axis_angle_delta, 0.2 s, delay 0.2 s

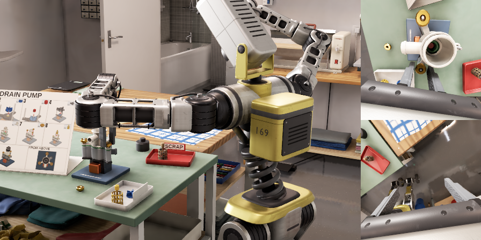R 370 -350 360, 0 0 -100, 0 -100 0, 110. L 467 243 136, 5 0 -100, 16 -99 1, 31. Base. Camera -962 1222 704, 71 -65 -27, -68 -74 0

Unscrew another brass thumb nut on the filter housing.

right position: 0.0 0.0 0.0
left position: 0.0 0.0 1.6; rotation: 0.04 0.00 -1.00 53.1
base: 0.0 0.0 0.0
